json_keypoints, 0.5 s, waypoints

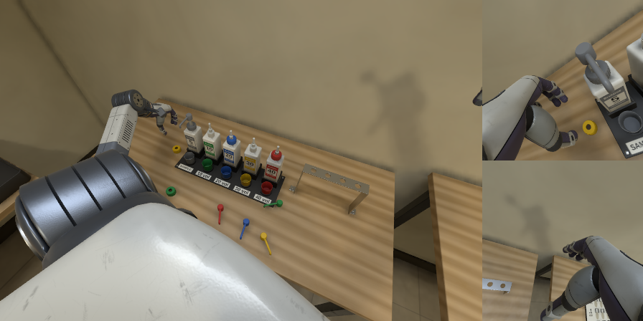R 624 -26 573, 0 0 -100, 100 0 0, 96, tips 15 -12 123, 21 106 124, 4 106 125, -13 107 122, -28 104 102. L 363 715 168, 2 0 -100, -93 -38 -2, 50, tips 15 -15 124, 23 -79 126, 7 -80 125, -10 -40 66, -22 -39 59. Base. Head 44 52. Camera 104 52 773, 44 42 -79, 69 -72 0
{"right": {"points": [624.4, -25.5, 693.2, 566.4, -25.5, 573.2, 682.4, -25.6, 573.2], "thumb": [15.0, -12.0, 123.1], "index": [21.1, 105.6, 124.2], "middle": [4.0, 106.3, 125.3], "ring": [-12.5, 106.7, 121.6], "little": [-28.1, 104.4, 102.2]}, "left": {"points": [359.6, 715.0, 288.3, 330.2, 701.4, 167.6, 395.0, 728.0, 169.1], "thumb": [14.9, -14.5, 124.5], "index": [23.3, -79.2, 125.7], "middle": [6.5, -79.8, 125.2], "ring": [-9.6, -40.2, 66.1], "little": [-21.7, -39.2, 59.2]}, "base": [0.0, 0.0, 0.000], "head": [0.766, 0.911]}

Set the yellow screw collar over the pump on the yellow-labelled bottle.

{"right": {"points": [624.4, -25.8, 693.1, 566.5, -25.9, 573.1, 682.5, -25.9, 573.2], "thumb": [14.9, -12.0, 123.1]}, "left": {"points": [362.5, 727.1, 155.4, 334.1, 712.6, 34.5, 396.2, 745.2, 36.4], "thumb": [15.0, -14.2, 124.5], "index": [23.3, -79.4, 125.7], "middle": [6.5, -79.2, 125.2], "ring": [-9.7, -40.8, 65.5], "little": [-21.6, -39.2, 59.2]}, "base": [0.0, -0.1, 0.000]}
